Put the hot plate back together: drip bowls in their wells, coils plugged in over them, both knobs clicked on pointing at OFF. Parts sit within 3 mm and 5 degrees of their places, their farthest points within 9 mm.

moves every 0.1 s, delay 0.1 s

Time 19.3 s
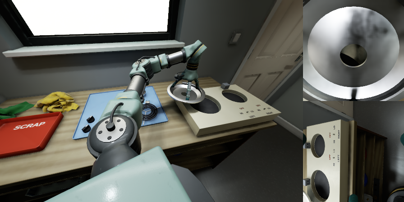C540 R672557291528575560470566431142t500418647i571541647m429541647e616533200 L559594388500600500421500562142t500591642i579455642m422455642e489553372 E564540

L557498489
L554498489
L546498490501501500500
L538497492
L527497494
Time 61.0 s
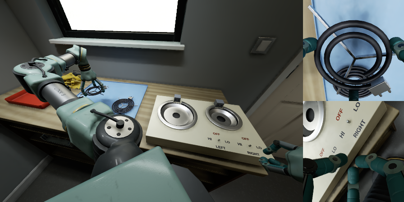C540 R600594287511584552483554417014t500481646i511506645m489506645e621547190 L403599400500600500461500592111t500564647i555468647m446469647e406542330 E564540

Rt500500501i504503502m496503502 L568485480500492499500e497498495
R499499499t500494504 L569492479500492499500i450532486m551527486e499505501
L570497479500491499500e502509507
Ri505503502m495503502 L569498479500491499500e507508514
L569499479499490499500e511511520
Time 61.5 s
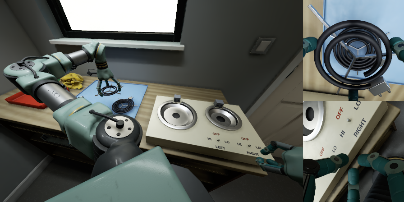C540 R599595287511584552483554417017t500483646i514508646m486508646e621548191 L435594391500600501448499586111t500565647i556468647m447469647e404540327 E564540

L570498479500490499500
L570498479500490499500
L569498479500490499500
L569498479499490499500
L569498479499489499500e536515541
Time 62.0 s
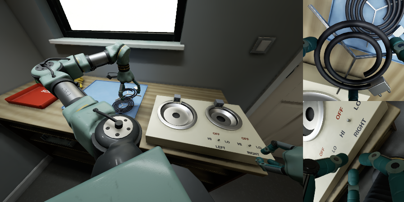C540 R599594287511584552483554417020t500482647i515509647m485509647e620548191 L468594382500600501436500577111t500565647i556468647m447469647e411544338 E564540

L569498479500489500500e543515543
L570498479500489500500e548516543
L569498479500490500500
L569498479500490499500
L569498479500490499500
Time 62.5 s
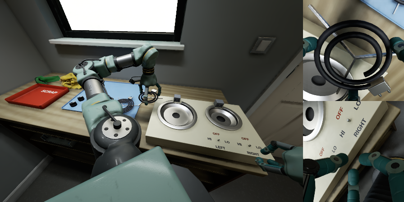C540 R599594287511585552483553417020t500482647i515509647m485509647e620548191 L500594373500600500424500565111t500565647i556468647m447469647e430551357 E564540

L569498479500490499500
L569498479500490500500
L569498479500490500500
L570498479500490499500
L569498479500491499500e575503508
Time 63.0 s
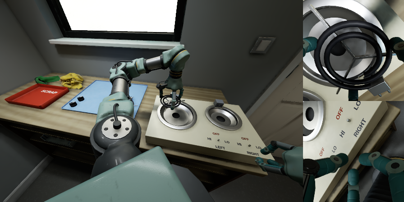C540 R599594287511584552483553417020t500482647i515509647m485509647e620547191 L532594365500600500414500551111t500565647i556468647m447469647e463557370 E564540

L569498478500492499500e573497502
L569497478501492500500m549528487e573492497
Re500499501 L569497479501492499500e572492491
L569498479501493499500e569495486
Re500502501 L569500480500493499500e568493481
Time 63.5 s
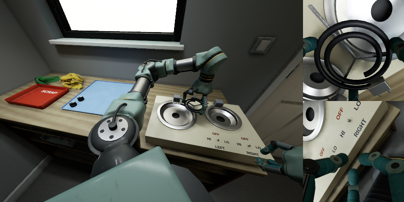C540 R598594287511584552483554417020t500482647i515509647m485509647e620547191 L565594356500600500408500539111t500565647i556468647m447469647e496556371 E564540

L568501480500494500500e567493476
L567505481500494499500e564497472
L564510482500496499500
L552518486501497499500
L538523491
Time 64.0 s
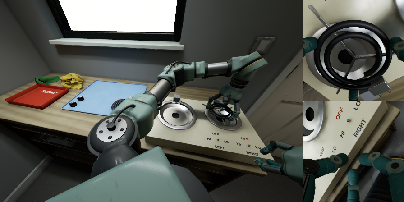C540 R598594287511584552483554417020t500482647i515509647m485509647e619547192 L596598348499600500405500530111t500565647i556468647m447469647e526554361 E564540

L521523497
L508518500
L500510501
hold
hold
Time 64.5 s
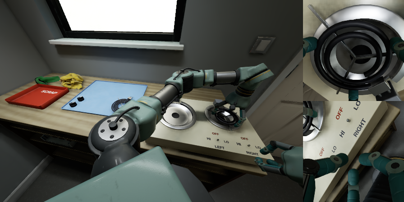C540 R598594287511584552483554417020t500482647i515509647m485509647e619547192 L604607347500600501405500530111t500565647i556468647m447469647e535559355 E564540

hold
hold
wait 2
R499499498
hold
hold
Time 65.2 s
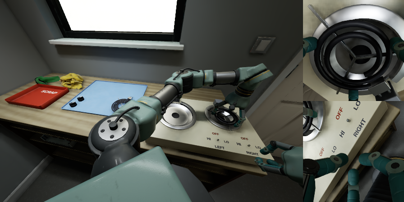C540 R598594287511584552483554417020t500482647i515509647m485509647e619547192 L604607347500600501405500530111t500565647i556468647m447469647e534559355 E564540

hold
L500501498500501500500
L500504498499502501500
L500506499
L500505501
L501502504
L501499506
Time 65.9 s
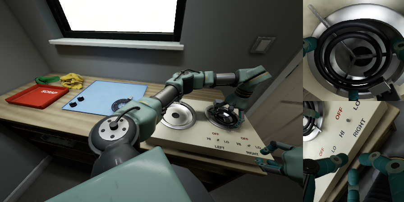C540 R598594287511584552483554417020t500482647i515509647m485509647e619547191 L605609347499600500405499532111t500565647i556468647m447469647e535560354 E564540

L501498507
L501498507
L501498507
L500498506
L499498504
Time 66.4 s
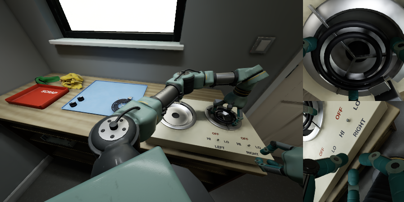C540 R598594287511584553483554417020t500482647i515509647m485509647e619547192 L606609351499600500405499532111t500565647i556468647m447469647e536560354 E564540

L499498501
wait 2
L499499498t501479500i473518498m526515498
Lt500499500i500500501m500500501
Lt500501500i501499500m499499500
L498497498500501500500t500502500i502499500m498499500
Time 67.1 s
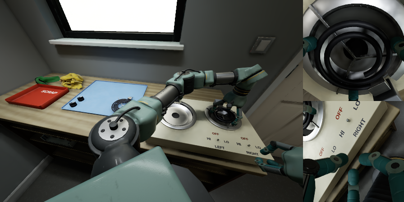C540 R598594287511584553483554417020t500482647i515509647m485509647e619547192 L606610352499600500405499531114t500566647i557468647m445468647e536560354 E564540

L498492498t500503500i502499500m498499500
L499486498500501500500t500508500i507496500m494496500
L499483498500505499500t500515499i513492499m485492499
R499499500 L499483498500512499500t500510500i510494499m487493499
R500500505 L498483499499522498500t500507500i506496500
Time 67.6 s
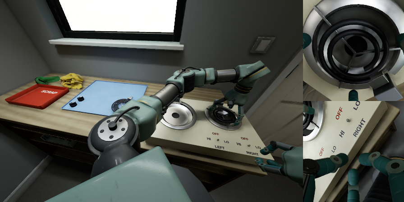C540 R598594287511584553483554417020t500482647i515509647m485509647e619547192 L606605352500600500407500536140t500579646i568461647m434462647e536557354 E564540

R500502513 L498483501499531498500
R500505527 L499485504498537498500t500501500
R500507539 L499488508498540498500i499500500
R500509547 L500493512497540497500
R501509551 L500496514497540498500
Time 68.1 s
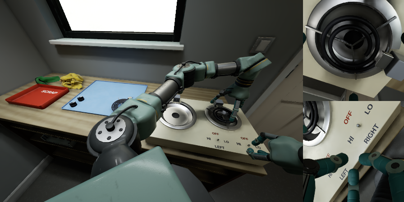C540 R599597298510585552483553417020t500482647i515509647m485509647e618549200 L606599354502600497438504578142t500582647i571459647m429459646e534551355 E564540

R500510552 L500498514497540498500
R501510551500500500500 L500498513497541499500
R501511550 L500499513497540499500
R502511548 L501500513497537499500
R503512540 L500505510498529499500
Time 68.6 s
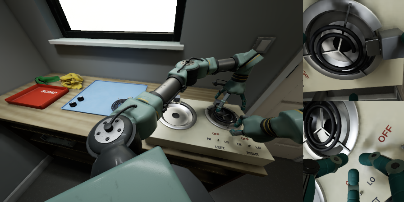C540 R599602323510585552483553417020t500482647i515509647m485509647e612552221 L607599361500599490497510599142t500582647i571459647m429459646e536547353 E564540

R504512532 L499509507499519500500
R503510521 L499513502500510500500
R502506513 L499514499
R501502506 L498510495
R500499504 L497503493
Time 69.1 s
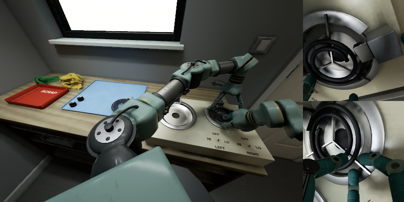C540 R601608335510585552483553417020t500482647i515509647m484509647e605557234 L607605364497599488520512597142t500582647i571459647m429459646e540549350 E564540

R500498505 L496499490
R501498506 L495498488
R501498508 L496498486
R501499509 L496498485t500495502
R501499510i499495499m501496499 L496498484t500491504
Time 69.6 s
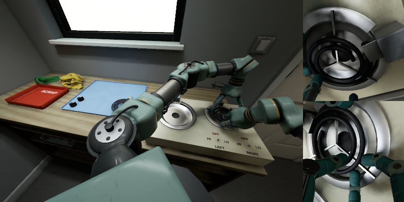C540 R602607338510585551482552417024t500482647i517514647m484513647e603557237 L606605361498599489520511597142t500591643i571459647m429459646e538550352 E564540

R502499510501500499500 L496498484t500486506
Ri497492499m503493499 L497498486t500481508
R500500507m504491499 Lt500476510
Ri496488499m504489499 Lt500471512
Ri496486498m505487498 Lt500468512
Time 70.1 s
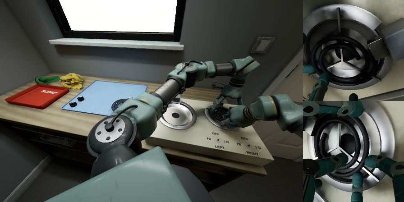C540 R602607340510586551482552416029t500482647i516519647m483518647e601556240 L605605359498599490520510597142t500597639i571459647m429459646e536550354 E564540

Ri496484498m505485498 Lt500465512
R500501505i495483497m505484497 L499499491t500463512
R500501503i495481497m506483496 L501499499t500461512
R500501501i494480496m506482496 L503499507t500459512
R499501498i494480496m506482496 L503499509t500460510
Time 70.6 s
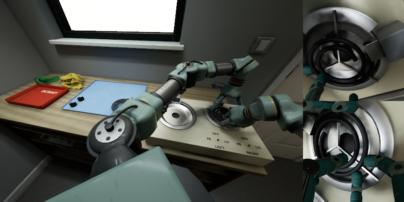C540 R602607339510586550482551416026t500482647i516516648m484516648e602556239 L606605361498599490520510597142t500588644i571459647m429459646e537550353 E564540

R498500496i495480495m506481495 L502500508t500466508
R498499495i495481495m505482495 L501501503
R497497493m505485495 L500501499t500479504
R497494493m505488495 L499499495t500486502
R497491493 L498497493t500491501
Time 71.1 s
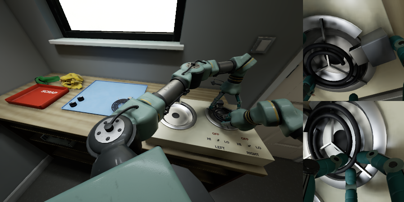C540 R601609336511585551482552416018t500482647i517503647m484503647e604557236 L607604366498600490520510598137t500565651i571459647m429459646e540549350 E564540

R497487491i495489495m504491495 L498493492t500496501
R496483488i494493495m504492495 L497488491t500499500
R496480482i494494495m504497497 L497479492t500503499
R495483478i500507501m498509503 L498472493t500504499
R496484479i503511504m497512504 L498474495t500504499
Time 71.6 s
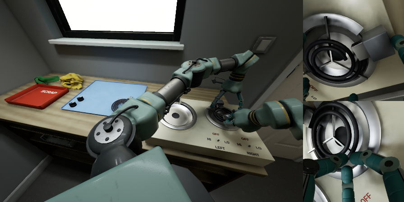C540 R600604331511585552483553417013t500482647i512496642m488496642e606555231 L607600365498599489520512597139t500569651i571459647m429459646e541547349 E564540

R497488485i504512504m497511504 L498481497t500510497
R498493492m498506502 Lt500511497
Lt500508497
L498499498
hold
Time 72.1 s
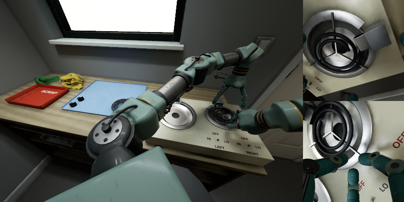C540 R599600327511585552483553417019t500482647i515509647m485508647e609551228 L607594365498599489520512597142t500581647i571459647m429459646e542542347 E564540

Lt500501500
hold
hold
L497499496
R500498498 L496499495
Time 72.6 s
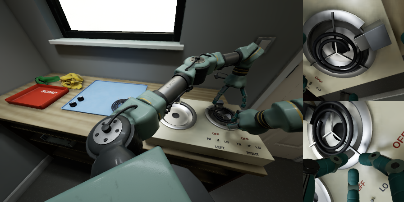C540 R599600327511585552483553417020t500482647i515509647m485508647e609551227 L607594365498599489520512597142t500582647i571459647m429459646e542542347 E564540

hold
R499498497
hold
hold
hold
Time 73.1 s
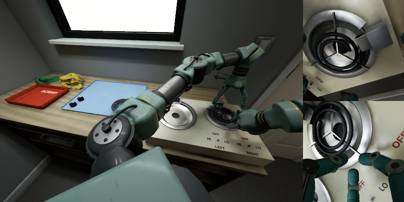C540 R599600327511585552483553417020t500482647i515509647m485508647e609551227 L607594365498599489520512597142t500582647i571459647m429459646e541542348 E564540

R499493499
R499487499
R499482499
R499483498
R499488498
R499493498
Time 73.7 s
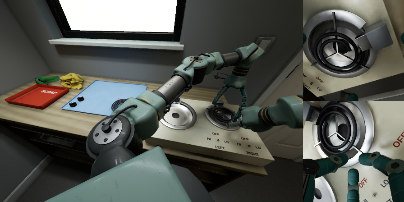C540 R599595327511585552483553417020t500482647i515509647m485509647e609548227 L607594365498599489520512597142t500582647i571459647m429459646e541542348 E564540

hold
hold
hold
hold
B499501500
B493507503
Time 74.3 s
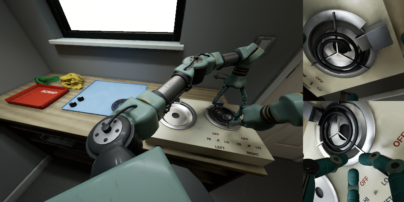C540 R599594327511585552483553417020t500482647i515509647m485509647e609547227 L607594365498599489520512597142t500582647i571459647m429459646e541542348 E564540

B483518509
B473529514
B467535517
B468535517
L493499499 B474528514
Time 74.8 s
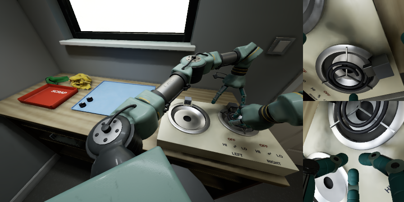C540 R597594327511585552483553417020t500482647i516509647m485509647e610547226 L605593365498599489520512597142t500582647i571459647m429459646e541542349 E564540

B485516508
L511502490
hold
L509500494
hold
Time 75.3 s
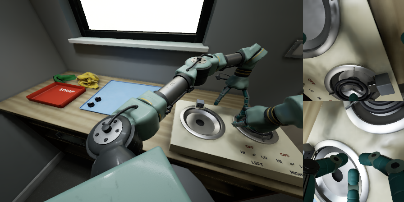C540 R601594326510585552482553417020t500482647i516509647m485509647e609548226 L608594363497599489520512597142t500582647i571459647m429459646e543543347 E564540

hold
hold
hold
hold
hold
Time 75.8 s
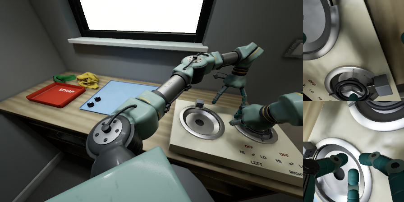C540 R599593327511585552483553417020t500482647i516509647m485509647e610547226 L607593365498599488520512597142t500582647i571459647m429459646e542542348 E564540

hold
hold
hold
Lt500504497i504498498m496498498
Lt500514492i513493493m488493493
